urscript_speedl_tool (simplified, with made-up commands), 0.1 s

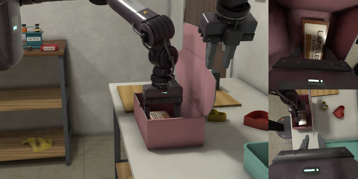R 194 181 791, -6 91 42, 99 0 15, 30. L 80 408 961, 0 100 0, -99 0 -15, 76. Base. Camera 429, 0 30 96, 100 1 0

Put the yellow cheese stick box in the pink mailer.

right: speedl(in_tool([0.000, 0.000, 0.000, 0.00, 0.00, 0.00]), a=5)
right: rq_move(185)
left: speedl(in_tool([0.000, 0.001, -0.111, 0.00, 0.00, 0.00]), a=5)
left: rq_move(78)
set_base([0.000, 0.000, 0.00])
